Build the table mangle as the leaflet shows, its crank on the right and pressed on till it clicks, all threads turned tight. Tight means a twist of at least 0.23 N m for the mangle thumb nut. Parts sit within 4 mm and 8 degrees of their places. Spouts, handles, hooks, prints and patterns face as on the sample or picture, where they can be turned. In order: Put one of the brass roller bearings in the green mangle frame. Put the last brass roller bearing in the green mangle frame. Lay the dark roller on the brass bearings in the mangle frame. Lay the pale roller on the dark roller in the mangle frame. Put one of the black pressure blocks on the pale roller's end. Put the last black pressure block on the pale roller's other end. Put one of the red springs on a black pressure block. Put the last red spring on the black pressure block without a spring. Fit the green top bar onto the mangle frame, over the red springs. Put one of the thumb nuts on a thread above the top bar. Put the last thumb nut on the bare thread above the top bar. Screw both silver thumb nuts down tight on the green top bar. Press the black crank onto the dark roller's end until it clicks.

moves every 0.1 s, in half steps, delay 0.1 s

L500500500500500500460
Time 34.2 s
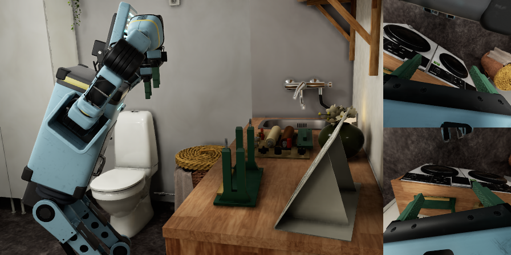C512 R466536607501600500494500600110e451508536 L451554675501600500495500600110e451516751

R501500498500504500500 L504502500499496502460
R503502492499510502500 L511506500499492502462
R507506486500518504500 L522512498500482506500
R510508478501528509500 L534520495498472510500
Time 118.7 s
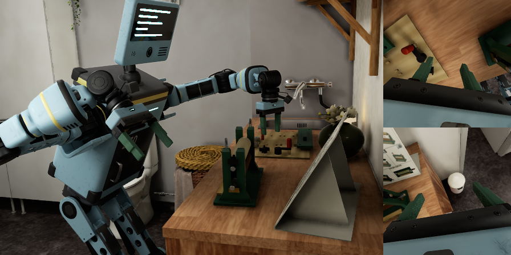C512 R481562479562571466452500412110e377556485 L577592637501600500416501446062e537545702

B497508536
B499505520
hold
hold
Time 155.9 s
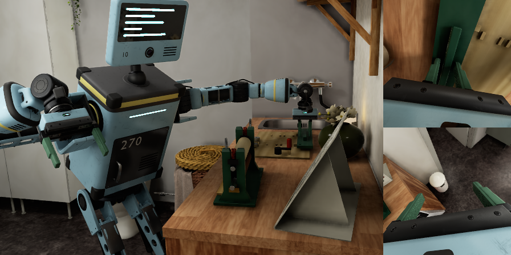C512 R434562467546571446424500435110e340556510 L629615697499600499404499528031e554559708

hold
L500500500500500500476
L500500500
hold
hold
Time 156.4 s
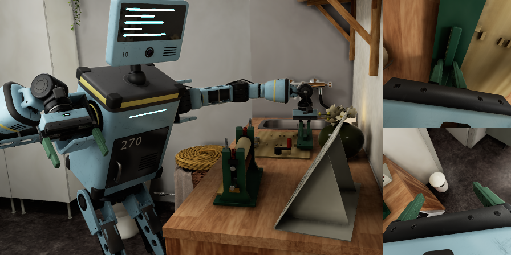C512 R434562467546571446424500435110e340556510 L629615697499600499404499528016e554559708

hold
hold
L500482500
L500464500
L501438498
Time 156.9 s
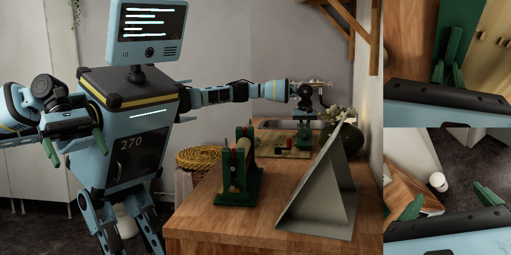C512 R434562467546571446424500435110e340556510 L629614697499600499404499528015e554559709

L496418494
L487418482
L476430468
L460444447
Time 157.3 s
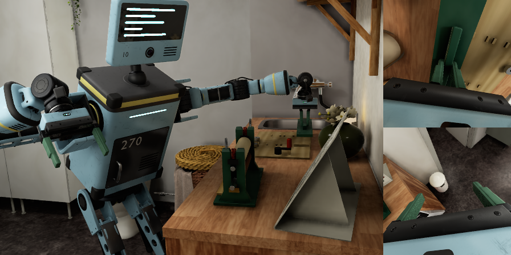C512 R434562467546571446424500435110e340556510 L628600696499600499404499527015e554556708

L445452429
L436456419
L434456418500500500500
L435458416
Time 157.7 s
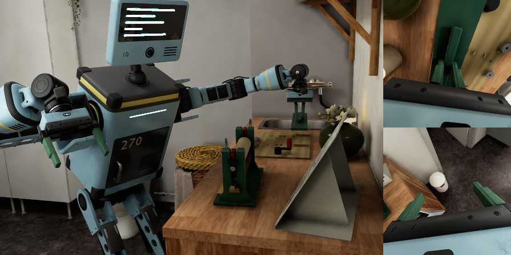C512 R434562467546571446424500435110e340556510 L618590682499600499404499527015e551556713

L436458419
L435458416500500500500
L434458418
L433456416e515484478
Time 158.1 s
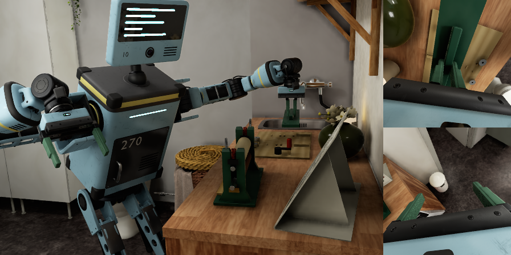C512 R434562467546571446424500435110e340556510 L605582664499600499403500526015e551555712

Re497498501 L435458416e516476474
L435458416e519474466
L434458418500500500500e521474461
L437456417
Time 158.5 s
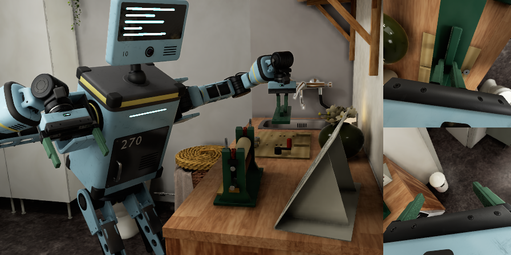C512 R434562467546571446424500435110e340556510 L591574646500600499403500526015e554551707

L435456416
L435458416
L435458416500500500500
L436460419e517458432
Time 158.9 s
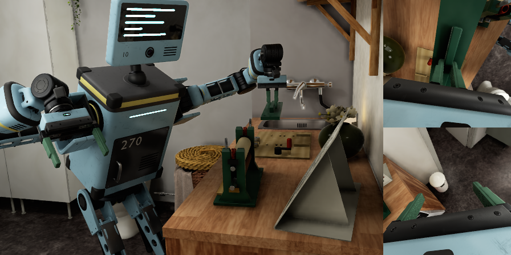C512 R434562467546571446424500435110e340556510 L577566628500600499403500525015e559545696

L434460418e513456430
L435464416e510458427
L434472414500500500500e507460417
L434480414e503464418
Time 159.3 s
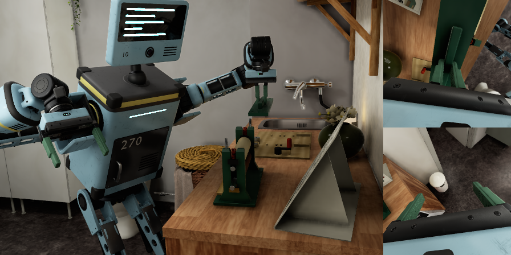C512 R434562467546571446424500435110e340556510 L563559611500600499403501525015e563537681

L432484413e498464414
L431492415502500501500e494470412
L433496416e490472413
L439498422e487478420
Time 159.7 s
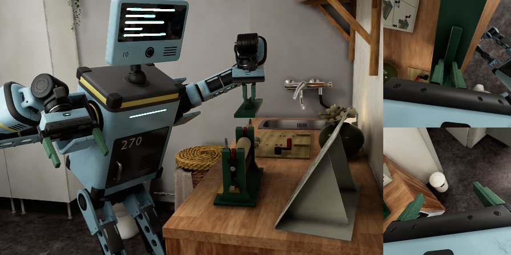C512 R434562467546571446424500435110e340556510 L549556592500600499403500524015e563530662

L448496434e485480432
L463498456
L477496475
L492496488
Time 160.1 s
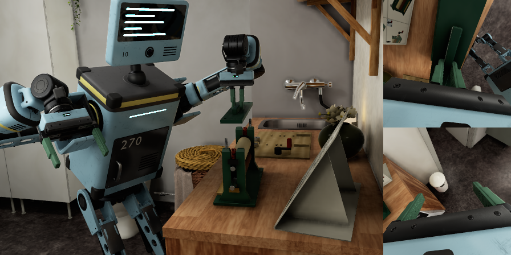C512 R434562467546571446424500435110e340556510 L538557577500600500403500524015e560526648

L499494497
hold
hold
L499494502501498498500
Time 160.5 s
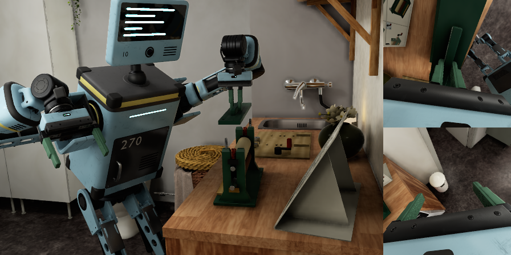C512 R434562467546571446424500435110e340556510 L537557576500600499403500524015e559526646

hold
B496498500
B486493499
B476487498
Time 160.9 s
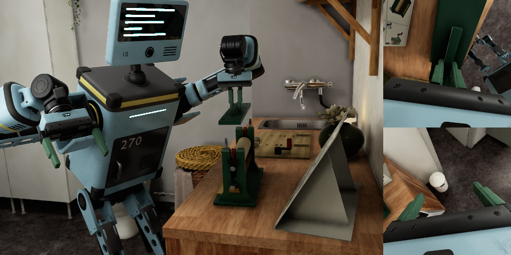C512 R434562467546571446424500435110e340556510 L536558576500600499403500524015e559525646

B472485498
B480489499
hold
hold
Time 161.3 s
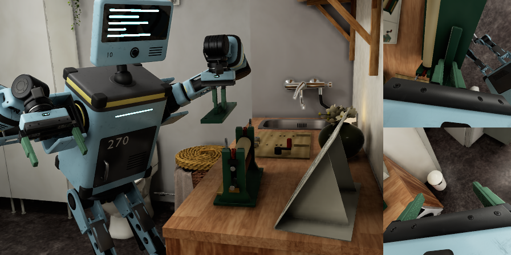C512 R420562471546570446424500435110e328556514 L523556580502600499403502524015e548525649

hold
hold
hold
hold
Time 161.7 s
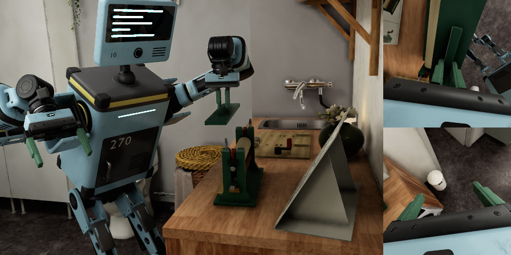C512 R423562470546571446424500435110e329556514 L526557579501600499403501524015e548526649

hold
hold
hold
hold
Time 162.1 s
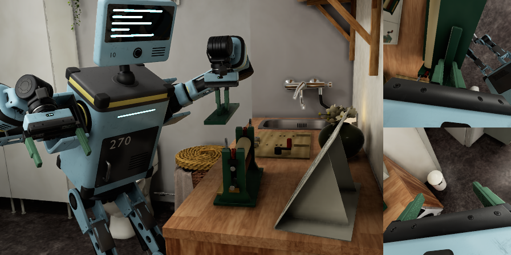C512 R423562470546571446424500435110e329556514 L526557579501600499403501524015e548526649

L497502501
L498510499
L498512499
L498508499
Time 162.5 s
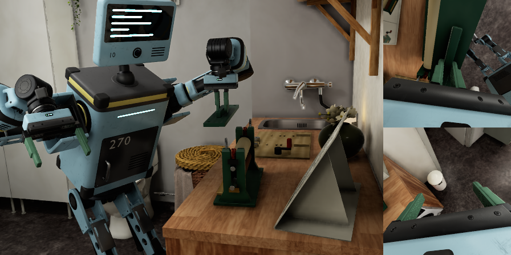C512 R423562470546571446424500435110e329556514 L525559579501600499403501524015e548526649

hold
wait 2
L499494502
L500494500
L510496489
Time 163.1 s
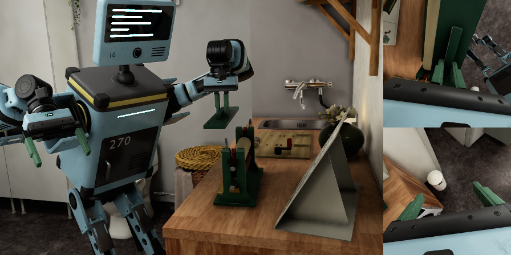C512 R422562470546571446424500435110e329556514 L525561579501600499403501524015e549527649

L522498476
L530498464
L535498457
L538500456
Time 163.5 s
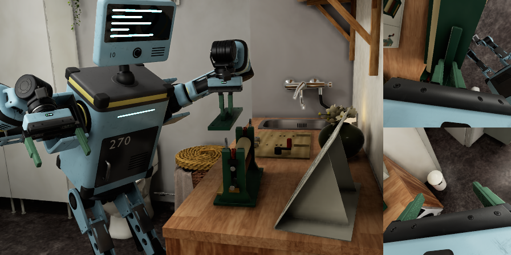C512 R422562470546571446424500435110e329556514 L529561574501600500403501524015e548528645

L536502460
L526508471
L512514485
L504514495498500499500
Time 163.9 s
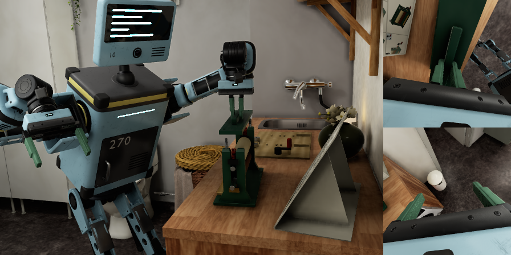C512 R423562470546571446424500435110e329556514 L537563565500600500403500524015e547530639

L500512500
L499508502
L499504502502500501500
hold
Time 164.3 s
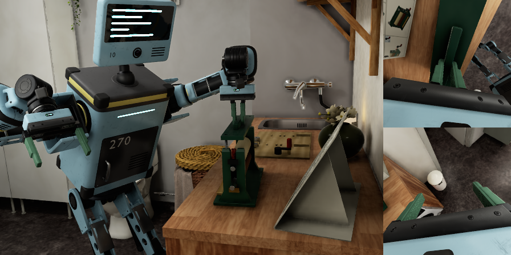C512 R423562470546571446424500435110e329556514 L538567565501600499403501524015e548532639

hold
hold
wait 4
L497504501
L497516501
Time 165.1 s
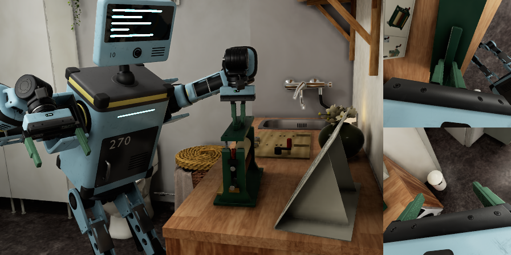C512 R422562470546571446424500435110e329556514 L538568565500600499403500524015e548532639

L499518502e502504501
L499512502e501502503
L497504501e500500504
Le499498502
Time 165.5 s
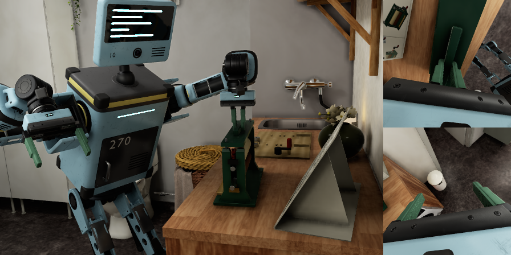C512 R423562470546571446424500435110e329556514 L538573565500600499403500524015e549534640

hold
L500494500
hold
hold
L499498502
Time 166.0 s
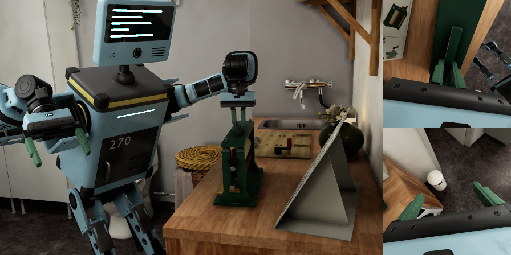C512 R422562470546571446424500435110e329556514 L538573565500600499403500524015e549534640

L497504501
L499504502
L500502500
hold
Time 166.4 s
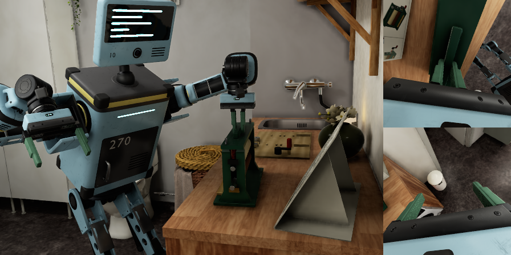C512 R422562470546571446424500435110e329556514 L538574565500600499403500524015e549535640

hold
hold
L497500501500500500516
L497498501
L499484502
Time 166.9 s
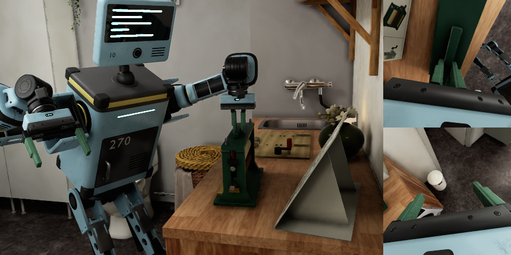C512 R422562470546571446424500435110e329556514 L538575565500600499403500524018e549535640

L501470503
L503456514
L508448531500500500531
L516454561
